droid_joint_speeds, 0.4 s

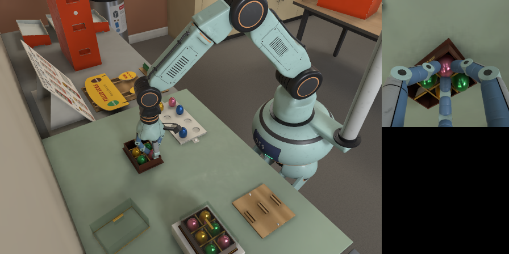R joints 15 29 98 4 43 -39, 477 -133 49, 1 0 -100, 93 36 1, 18, tips 0 -17 146, 16 9 146, -14 8 146. Torso joints 214. Base. Camera 759 506 800, -42 -61 -68, -84 55 3

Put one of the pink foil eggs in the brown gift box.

[0.00, 0.01, -0.01, 0.00, 0.00, 0.01, 0.81, 0.000, -0.030, 0.008, 0.030, 0.019, 0.009, -0.030, 0.017, 0.008, 0.000, 0.000, 0.000, 0.000]
